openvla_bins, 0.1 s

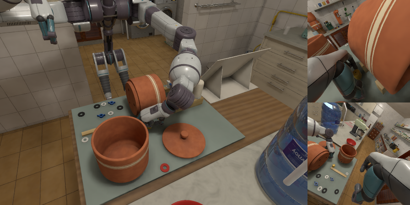R -398 -243 677, -2 77 64, 43 58 -69, 29, tips 24 24 133, 25 92 135, 9 54 93. L -20 117 840, -5 65 76, 98 -10 15, 25, tips 24 -27 133, 25 -90 135, 9 -54 93. Base. Camera 656, 2 -77 -64

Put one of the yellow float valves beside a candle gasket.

128 128 128 128 128 128 61 128 128 128 128 128 128 128 128 128 128 128 128 128 128 128 48 128 125 128 128 130 128 128 128 128 128 128 128
